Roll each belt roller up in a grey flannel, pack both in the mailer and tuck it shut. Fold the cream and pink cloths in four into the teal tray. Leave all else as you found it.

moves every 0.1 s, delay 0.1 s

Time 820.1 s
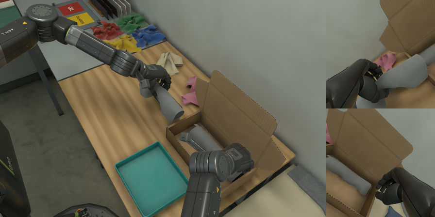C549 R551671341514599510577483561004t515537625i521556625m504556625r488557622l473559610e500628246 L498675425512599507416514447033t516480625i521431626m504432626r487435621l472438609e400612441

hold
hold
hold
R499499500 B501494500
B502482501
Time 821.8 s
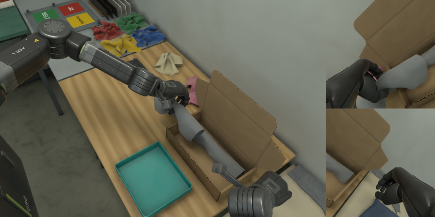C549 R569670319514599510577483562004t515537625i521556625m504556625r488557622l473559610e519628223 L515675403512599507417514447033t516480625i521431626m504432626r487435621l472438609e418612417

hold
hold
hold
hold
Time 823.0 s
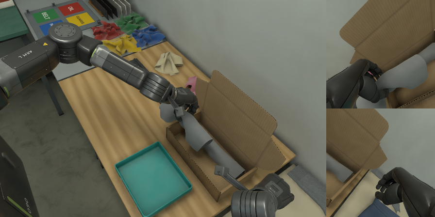C549 R569671319513599510577483562004t515537625i521556625m504556625r488557622l473559610e519628223 L522675391503600502417503445033t516480625i521431626m504432626r487435621l472438609e429612411

L513499476496499505500
L513498478497500505500
L512499480497500505500
L512500483497500505500
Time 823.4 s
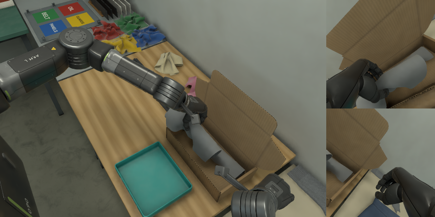C549 R569671318513599510577483562004t515537625i521556625m504556625r488557622l473559610e519628223 L528676382495600497417494444033t516480625i521431626m504432626r487435621l472438609e438612403

L512501484496500504500
L513502485496500504500
L513503486497500504500
L512504486497500504500
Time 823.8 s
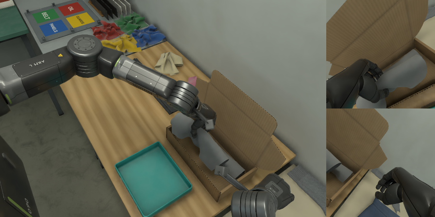C549 R569671318513599510577483562004t515537625i521556625m504556625r488557622l473559610e519628223 L534677375488599492418486445033t516480625i521431626m504432626r487436621l472438609e446614396

L511504487497500504500
L508502491498500503500
L505501494
L502500497499500500500
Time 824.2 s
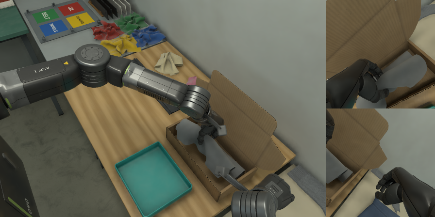C549 R569671318513599510577483561004t515537625i521556625m504556625r488557622l473559610e519628223 L538679370483598489419480445033t516480625i521431626m504432626r487436621l472438609e450615389

hold
hold
L498498500500500500500
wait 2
L500498501501500498500
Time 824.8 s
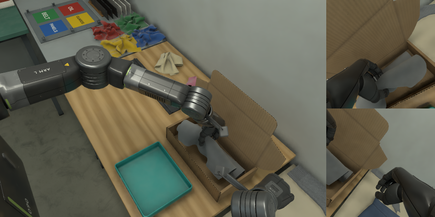C549 R569671318513599510577483562004t515537625i521556625m504556625r488557622l473559610e519628223 L538679370483598488419479445033t516480625i521431626m504432626r487436621l472438609e451616388

L501499502503500495500e500497501
L502500503505500493500
L503501504506500491500
L503502504506500490500
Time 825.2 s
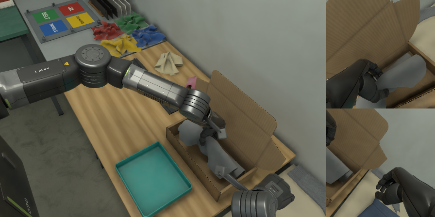C549 R569671318513599510577483562004t515537625i521556625m504556625r488557622l473559610e519627223 L539680371490599494418488444033t516480625i521431626m504432626r487436621l472438609e450615390

L503502504507500490500
L504502503507500490500
L504503503507499490500
L503503503506500490500
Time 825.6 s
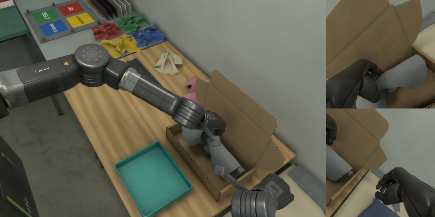C549 R569671318513599510577483562004t515537625i521556625m504556625r488557622l473559610e519627223 L542682373504600504417506444033t516480625i521431626m504432626r487436621l472438609e449617391

L501503503505500491500
L500504503505500492500e499503501
L500505501504500493500
L500505500504500493500
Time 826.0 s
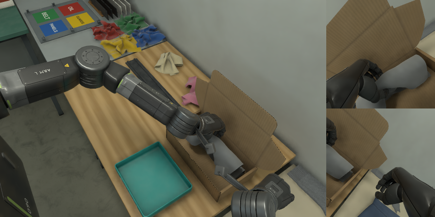C549 R569671319513599510577483562004t515537625i521556625m504556625r488557622l473559610e519628223 L544684374516598512419520445033t516480625i521431626m504432626r487436621l472438609e448619392

L500505501504500494500
L499507501504500494500
L500507500503500495500
L499506500502500496500
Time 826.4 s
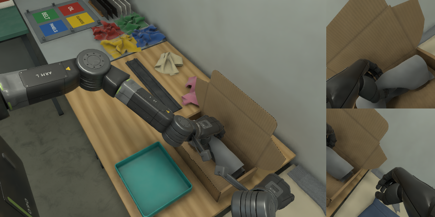C549 R569671318513599510577483562004t515537625i521556625m504556625r488557622l473559610e519628223 L545688375525595517421530446033t516480625i521431626m504432626r487436621l472438609e448622391

L499506500502500497500
L498506501
L498506500
L497505500
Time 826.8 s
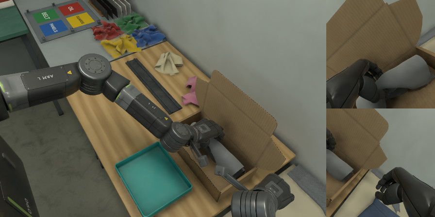C549 R569671318513599510577483562004t515537625i521556625m504556625r488557622l473559610e519628223 L545691375528594519422534447033t516480625i521431626m504432626r487436621l472438609e448625390

L496505499499500501500
L496505499
L496505499499500501500t501476494e501501498
L496505498499500501500e502500497
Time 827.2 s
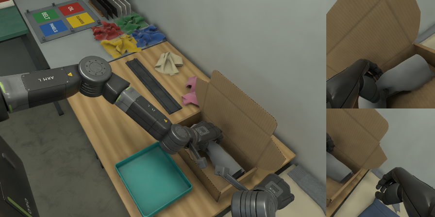C549 R569671318513599510577483562004t515537625i521556625m504556625r488557622l473559610e519628223 L544694374527594519422533447033t516480625i521431626m504432626r488436621l472438609e448626390

L496507498499500502500
L495508498498500503500t501475494
L495509498497500504500
L494511498497500505500t501474493i499514496
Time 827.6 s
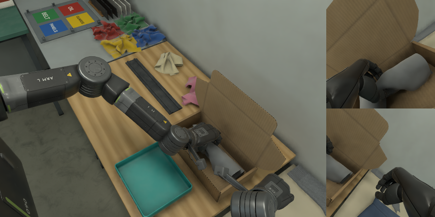C549 R569671318513599511577483562004t515537625i521556625m504556625r488557622l473559610e519627223 L543695373525595517421530446033t516480625i521431626m504432626r488436621l472438609e448626390

L494512498497500505500t501473493
L494511498496500505500t501472493i499515497
L495509499496500506500t502470492i500515496m500508497
L495506500497500505500
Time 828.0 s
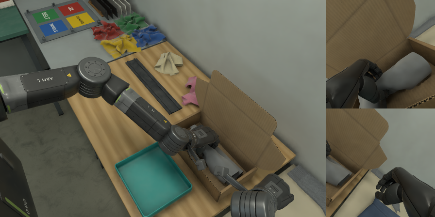C549 R569671318513599510577483562004t515537625i521556625m504556625r488557622l473559610e519628223 L541698372518597512419522445034t515482625i521432626m504433626r488437621l472438609e448627390

L496505500498500503500t502470492
L497504500499500502500m500507498
Lt502471492i499514496
hold
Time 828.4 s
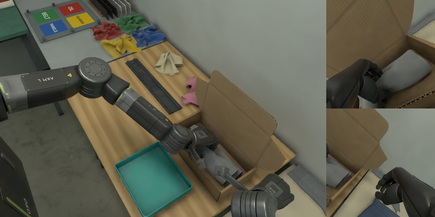C549 R569671318513599510577483562004t515537625i521556625m504556625r488557622l473559610e519627223 L540699371514598510419518445034t515482625i521432626m504433625r488437621l472438609e448627389

R499499500 Lt502471493
Lt502472493
hold
Li500513497
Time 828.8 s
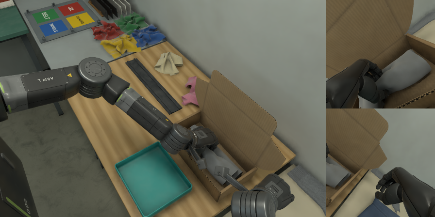C549 R569671318513599510577483562004t515537625i521556625m504556625r488557622l473559610e519627223 L540699371514598510418518445034t515482625i521432626m504433625r488437621l472438609e448627389

Lt502473493m500506498
hold
Lt501474494
hold
hold
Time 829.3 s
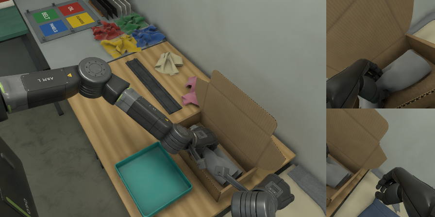C549 R569671318513599510577483562004t515537625i521556625m504556625r488557622l473559610e519627223 L540699371514598510419518445034t515482625i521432626m504433625r488437621l472438609e448627389

L498500501498500502500i499512497
L497498500497500503500r500501500
L497496500497500504500t501475494
L497496500497500504500
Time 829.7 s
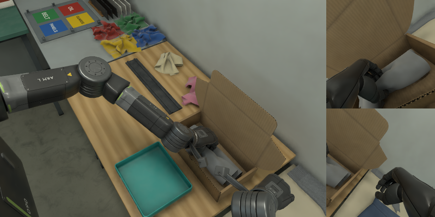C549 R569671318513599510577483562004t515537625i521556625m504556625r488557622l473559610e519627223 L539699371511599507418513444034t515481625i521432626m504433625r487436621l472438609e448626390

L496496500497500504500
L496497498496500505500
L496498498496500506500t501475494
L496498498496500505500
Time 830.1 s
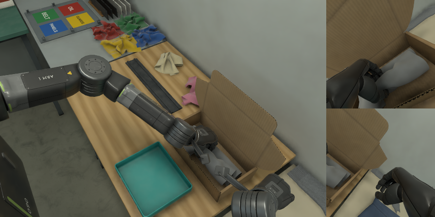C549 R569671318513599510577483562004t515537625i521556625m504556625r488557622l473559610e519627223 L538699370503600502417504444033t515481625i521432626m504433625r487436621l472438609e448625390

L496499498497500505500
L497499499496500505500
L498500499496500505500e503498496
L498501500497500505500
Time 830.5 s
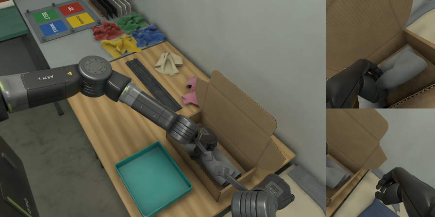C549 R569671318513599510577483562004t515537625i521556625m504556625r488557622l473559610e519628223 L537699370495600497417494444033t515480625i521431626m504433626r487436621l472438609e449625389

L499501500497500504500t501476494
L499502501497500504500
L498503501497500504500
L498504500498500503500
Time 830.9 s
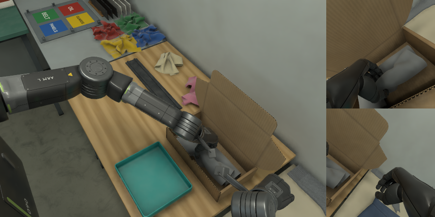C549 R569670318513599511577483561004t515537625i521556625m504556625r488557622l473559610e519628223 L537699369490599493418488444033t515480625i521431626m504433625r487436621l472438609e450625387

hold
hold
L498504501
hold
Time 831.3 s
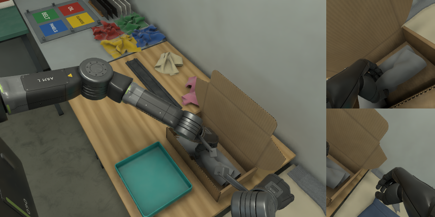C549 R569671318513599510577483562004t515537625i521556625m504556625r488557622l473559610e519628223 L537699369489599493418487444033t516481625i521431626m504433625r487437621l472438609e450625387

hold
Lt501475494
L497505500
L497507500
L497508501
L499498501500500500500r500501500
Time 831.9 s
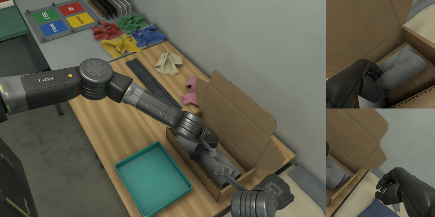C549 R569671318513599511577483562004t515537625i521556625m504556625r488557622l473559610e519628223 L537700369490599493418488444033t516481625i521432626m504434625r487437621l472438609e450625386

L499498501499500501500
L499500501
hold
Lr500502500
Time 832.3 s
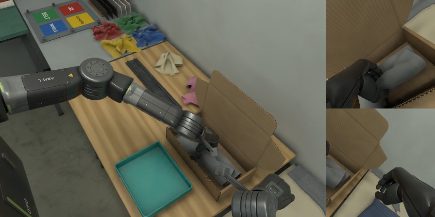C549 R570671319513599510577483562004t515537625i521556625m504556625r488557622l473559610e519628223 L537699370489599493418487444033t516480625i521431626m504433625r487437621l472438609e450625387

hold
L498500500
Lt500476494
Lr500503499
hold
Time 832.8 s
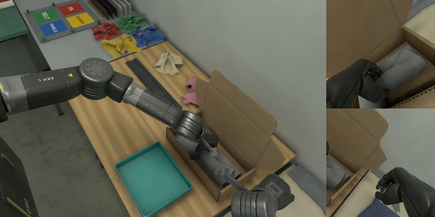C549 R569671318513599510577483561004t515537625i521556625m504556625r488557622l473559610e519628223 L537699369489599493418487444033t516480625i521431626m504433625r487437622l472438609e450625387

hold
hold
hold
hold
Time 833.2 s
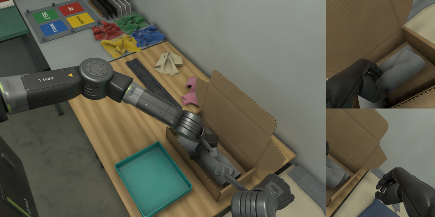C549 R569671318513599510577483562004t515537625i521556625m504556625r488557622l473559610e519628223 L537699369489599493418487444033t516480625i521431626m504433625r487437621l472438609e450625387

L498500500499500501500
L499499501
hold
L501498502
L502498503
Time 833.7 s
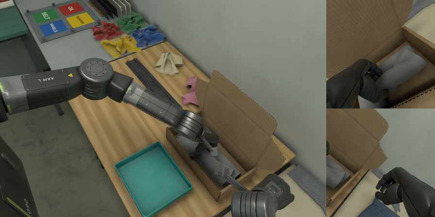C549 R569671318513599510577483562004t515537625i521556625m504556625r488557622l473559610e519628223 L537699370488599493418486444033t516480625i521431626m504433625r487437621l472438609e450625386

L502498503
L502499503
L503499503
L503498503
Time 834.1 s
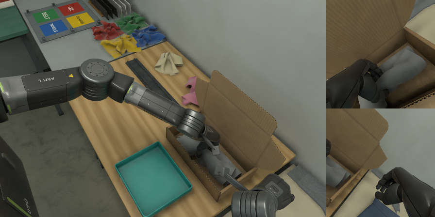C549 R569671318513599510577483562004t515537625i521556625m504556625r488557622l473559610e519628223 L539699371488599493418486444033t516480625i521432626m504433625r487437621l472438609e451625385

L503499503
L503499503
L503498503
L502498503
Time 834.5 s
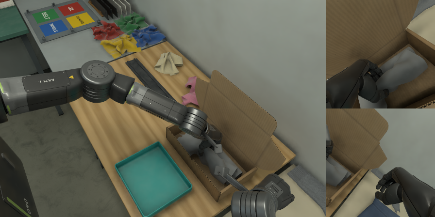C549 R569671318513599510577483562004t515537625i521556625m504556625r488557622l473559610e519628223 L540698372488599492418486444033t516480625i521432626m504433625r487437621l472438609e452625384

L502498503500500499500
L502498502501500498500
L502497503502500497500
L502497502502500497500
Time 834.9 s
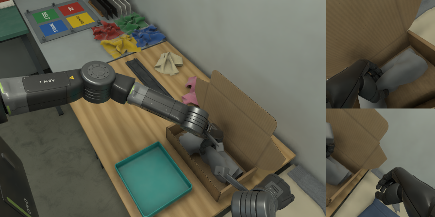C549 R569671318513599510577483562004t515537625i521556625m504556625r488557622l473559610e519628223 L542698373490599493418488444033t516481625i521432626m504433625r487437621l472438609e452625384

L502497503501500497500
L502497502501500497500
L502497503502500497500
L502497502
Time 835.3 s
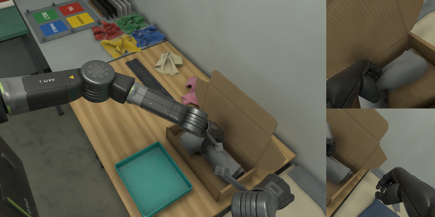C549 R569671318513599510577483562004t515537625i521556625m504556625r488557622l473559610e519628223 L543697374494600496417493444033t515480625i521432626m504433625r487437621l472438609e452625384

L502497502501500498500
L502498502501500497500
L502498503502500497500
L502498503
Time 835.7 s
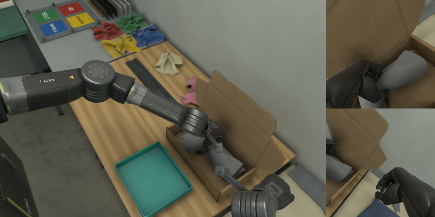C549 R569671318513599510577483562004t515537625i521556625m504556625r488557622l473559610e519628223 L545697375498600498417497444033t515481625i521432626m504433625r487437621l472438609e452625384

L502498502501500498500
L501499502501500498500
hold
hold
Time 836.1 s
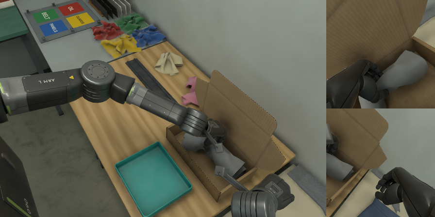C549 R569671318513599510577483562004t515537625i521556625m504556625r488557622l473559610e519628223 L546696375500600500417500444033t515481625i521432626m504433625r487437621l472438609e452625384

L498496500501500498500
L498494500502500497500
L498491500503499495500
L497489499504499494500
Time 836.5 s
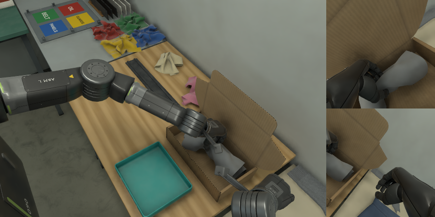C549 R570671318513599510577483562004t515537625i521556625m504556625r488557622l473559610e519628223 L546695376503600502417503444033t515480625i521432626m504433625r487437621l472438609e451624386

L496488498504500494500
L496489498504500494500
L497490498504500493500t501477495
L497491499505500493500
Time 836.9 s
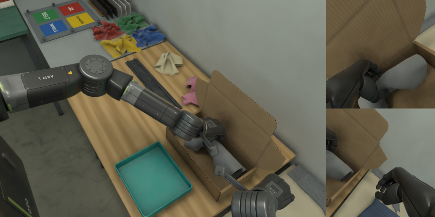C549 R569671318513599510577483562004t515537625i521556625m504556625r488557622l473559610e519628223 L546691375512599508418514444033t516480625i521432626m504433625r487437621l472438609e449623389

L497492500505500493500
L497492499505500493500
L496493498504500493500e498498503
L496495498503500494500i500512497
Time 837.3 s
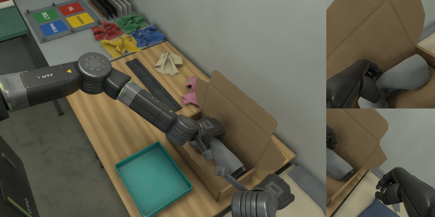C549 R569671318513599510577483562004t515537625i521556625m504556625r488557622l473559610e519628223 L545689375522596515420527446033t516480625i521432626m504433625r487437621l472438609e448623391

L496498499502500496500t501478495r501502500
L496501499501500497500
L495504498501500498500
L495505498
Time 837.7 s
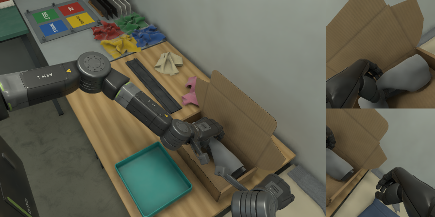C549 R569671318513599510577483562004t515537625i521556625m504556625r488557622l473559610e519628223 L544689374527594518422533447033t516481625i521432626m504433625r488437622l472438609e447624391

L494506497501500499500
L494505497
L494504497500500500500
L494502498499500501500
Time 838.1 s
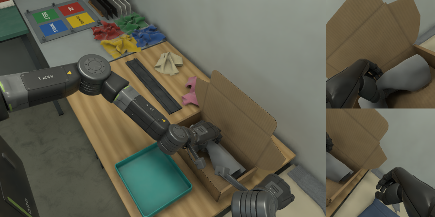C549 R569671318513599510577483562004t515537625i521556625m504556625r488557622l473559610e519628223 L543692373528594519422534447033t516481625i521432626m504433625r488437622l472438609e447626391

L493502497498500502500
L493501496497500503500
L493501496496500505500
L494501497496500505500
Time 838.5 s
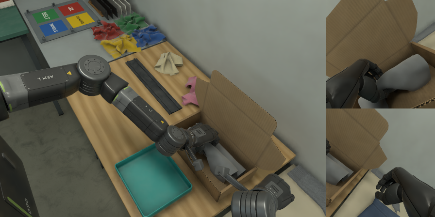C549 R569671318513599510577483562004t515537625i521556625m504556625r488557622l473559610e519628223 L540694372524596516421529446033t516481625i521432626m504433625r488437622l472438609e447626392

L494501498497500505500
L495501498497500504500e502496499
L496501498496500505500
L496502498496500505500
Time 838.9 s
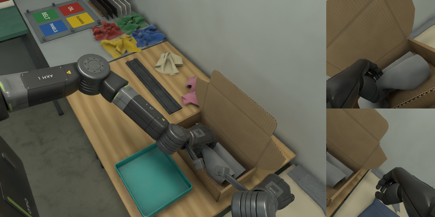C549 R569671318513599510577483562004t515537625i521556625m504556625r488557622l473559610e519628223 L538695370517598512419521445033t516481625i521432626m504433625r488437622l472438609e447625392

L496503499496500505500
L497504499496500505500
L498503499497500505500
L497503499497501504500
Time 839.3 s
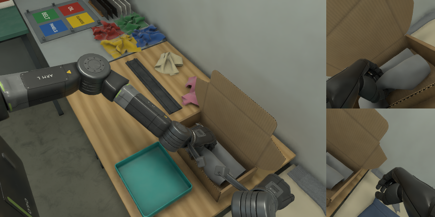C549 R569671318513599510577483562004t515537625i521556625m504556625r488557622l473559610e519628223 L537697370510599506418511444033t516480625i521432626m504433625r488437622l472438609e447625391

L497502500497500503500
L498501501498500503500
hold
hold
